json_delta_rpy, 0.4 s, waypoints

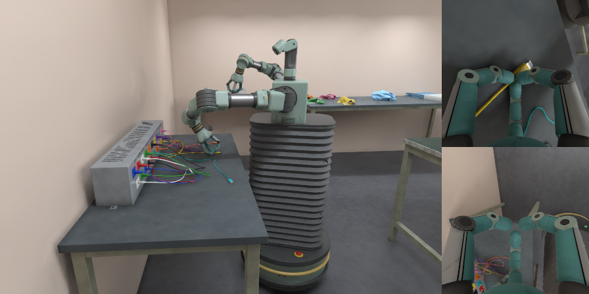R 423 -412 267, 36 -13 -93, -87 31 -38, 13, tips 0 -14 132, 12 7 132, -13 8 133. L 402 163 5, -52 -11 -85, -83 -18 53, 5, tips 0 10 133, 10 -5 133, -9 -5 133. Base. Camera 11 1543 487, 24 -92 -30, -97 -24 -2

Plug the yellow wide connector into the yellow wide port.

{"right": {"position": {"x": -0.2, "y": 0.0, "z": 0.0}, "rotation": {"roll": -0.1, "pitch": -0.3, "yaw": 0.3}, "thumb": {"thumb_x": 0.0, "thumb_y": 0.4, "thumb_z": -0.8}, "index": {"index_x": -0.2, "index_y": -0.2, "index_z": 0.1}, "middle": {"middle_x": 0.3, "middle_y": 0.1, "middle_z": 0.1}}, "left": {"position": {"x": 1.5, "y": 0.1, "z": -3.8}, "rotation": {"roll": 0.0, "pitch": 0.4, "yaw": 0.3}, "grip": 0.00, "thumb": {"thumb_x": 0.0, "thumb_y": -0.6, "thumb_z": 0.0}, "index": {"index_x": -7.4, "index_y": 3.7, "index_z": -0.7}, "middle": {"middle_x": 7.1, "middle_y": 3.6, "middle_z": -0.6}}, "base": {"forward": 0.0, "left": 0.2, "turn_left": 0.0}}
